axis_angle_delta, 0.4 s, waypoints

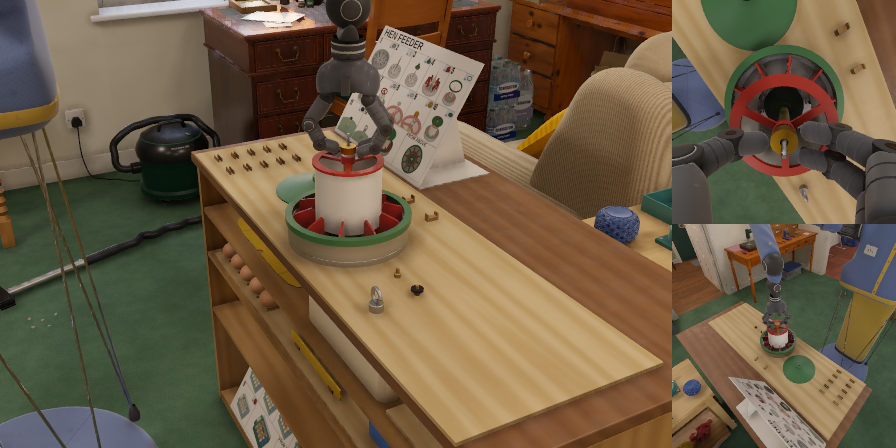R 641 -269 187, 0 0 -100, 85 -53 0, 31, tips 0 -27 159, 15 26 160, -15 26 160. Base. Camera 66 -1439 706, 38 81 -46, 90 -43 -1

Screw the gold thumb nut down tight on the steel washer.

position: 0.0 0.0 -0.1; rotation: 0.05 0.05 1.00 2.5; gripper: 2.7; thumb: 0.0 0.3 0.0; index: 0.0 -0.4 0.0; middle: 0.0 -0.3 0.0
base: 0.0 0.0 0.0
